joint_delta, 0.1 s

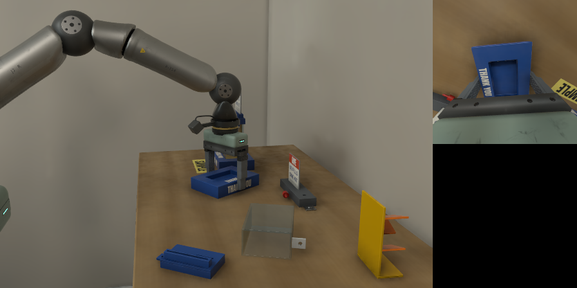R joints -22 51 -30 72 26 64 138, 675 57 20, 0 0 -100, -53 85 0, 100. Torso joints 462. Camera 473 -960 371, 17 95 -24, 98 -18 -1

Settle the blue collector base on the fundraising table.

R500490499498494510493490
